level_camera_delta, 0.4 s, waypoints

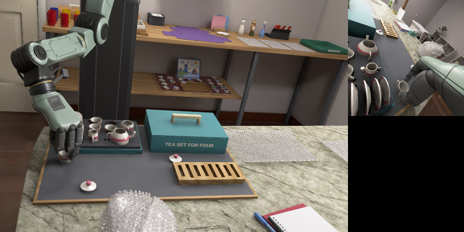R -229 510 763, 0 100 0, 79 0 -61, 20, tips 20 28 149, 20 82 151, 8 52 89, -13 48 79. Base. Camera 557, 6 43 90, 99 -14 0

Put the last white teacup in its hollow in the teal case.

R500495500500500500483t500511498i501489497m500500494r500500495 B500500500
